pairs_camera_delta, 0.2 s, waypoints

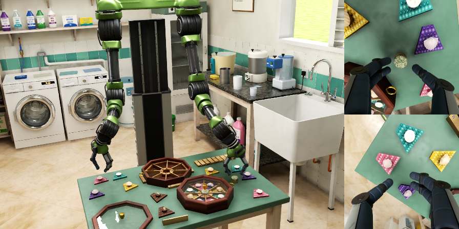R -358 273 1775, 4 94 33, 92 9 -38, 35, tips 0 -27 145, 12 25 147, -12 25 147. L 322 292 1765, 4 94 33, 99 2 -17, 44, tips 0 31 145, 12 -30 147, -12 -30 147. Base. Camera 1747, -4 -94 -33

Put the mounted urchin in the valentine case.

R: position x=+0 y=+0 z=+0 grip=+1 thumb thumb_x=+0 thumb_y=+0 thumb_z=+0 index index_x=+0 index_y=+0 index_z=+0 middle middle_x=+0 middle_y=+0 middle_z=+0 | L: position x=+0 y=+1 z=+0 rotation rx=+0.0 ry=+0.1 rz=-0.1 grip=+1 thumb thumb_x=+0 thumb_y=+0 thumb_z=+0 index index_x=+0 index_y=+0 index_z=+0 middle middle_x=+0 middle_y=+0 middle_z=+0 | base forward=+0 left=+0 turn_left=+0.0
